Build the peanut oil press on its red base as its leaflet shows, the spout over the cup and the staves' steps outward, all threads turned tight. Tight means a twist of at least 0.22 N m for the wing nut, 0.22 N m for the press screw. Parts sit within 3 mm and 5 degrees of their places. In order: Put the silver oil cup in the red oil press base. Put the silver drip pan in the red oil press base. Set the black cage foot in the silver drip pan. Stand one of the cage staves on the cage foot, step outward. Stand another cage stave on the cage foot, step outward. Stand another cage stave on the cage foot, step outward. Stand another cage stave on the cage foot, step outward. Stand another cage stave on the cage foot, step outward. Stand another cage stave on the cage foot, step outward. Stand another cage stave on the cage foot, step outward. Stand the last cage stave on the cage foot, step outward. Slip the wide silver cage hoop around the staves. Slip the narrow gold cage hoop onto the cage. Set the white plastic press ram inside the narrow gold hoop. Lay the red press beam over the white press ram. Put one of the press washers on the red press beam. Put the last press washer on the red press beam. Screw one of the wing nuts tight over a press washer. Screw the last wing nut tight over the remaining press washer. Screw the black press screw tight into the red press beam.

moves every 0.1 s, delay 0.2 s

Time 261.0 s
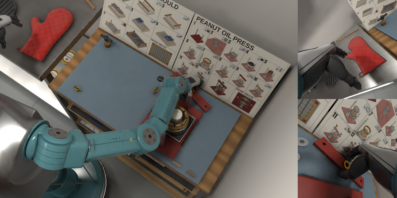C568 R543842398510599491576498565040t515519624i524574626m506574626e491772323 L353801445500600500458500409096t515512623i521394624m504394625e287786390

Rt500504500i500494500m501494500
Rt500499500i500497500m500495500
Rt501509498i499495499m500496498
Rt502522494i498490497m499491496
Rt503532489i498484495m499486494
hold
R500499500t503531490i498484495m499485494
R500497500t503530490
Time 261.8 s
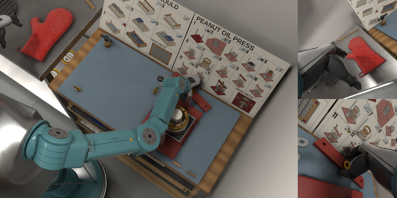C568 R543842398510599491576498565030t515524624i524569625m506569625e491772323 L353801445500600500458500409096t515512623i521394624m504394625e287786390

R500493500
R500489500
R500486500
R500487500
R500488501
R500491501
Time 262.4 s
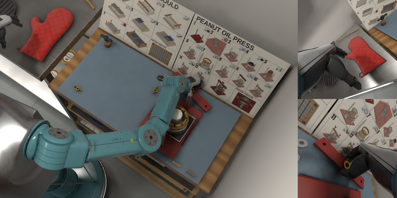C568 R543839397510599491576498565030t515524624i523569625m506569625e493771321 L353801445500600500458500409096t515512623i521394624m504394625e287786390

hold
hold
R500493500
R500488500e505494497
R500480500e507491495
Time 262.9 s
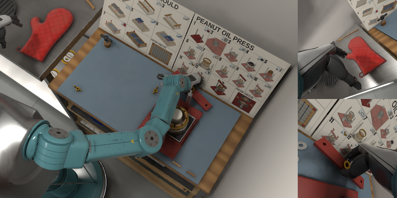C568 R543836397510599491576498565030t515524624i523569625m506569625e493770320 L353801445500600500458500409096t515512623i521394624m504394625e287786390

R499472500e509489493
R500459500e511485491
R499449500e512482490
R499443499500499501500e512480490
R498443497500497501500e512479490
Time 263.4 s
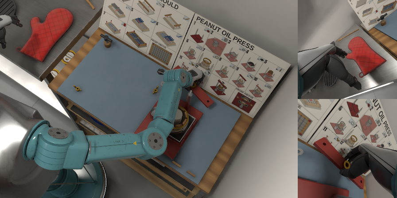C568 R544821397510599491576498565030t515524624i523569625m506569625e498764316 L353801445500600500458500409096t515512623i521394624m504394625e287786390

R497443494500493500500e512477486
R495444491500488500500e511476481
R493447485500482500500e510475474
R490453480500476501500t502531489e509473468
R489464477500471501500e506474464
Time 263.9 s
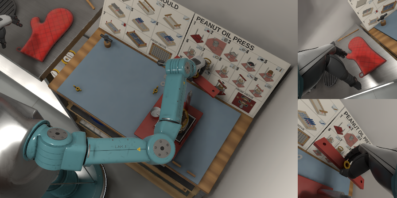C568 R542793393511599493564498577030t515524624i523569625m506568625e504752307 L353801445500600500458500409096t515512623i521394624m504394625e287786390

R488474476500469500500e503476465
R488484476500469500500e500478467
R488490476500469501500e499479473
R488494475500468501500
R489495475500468500500
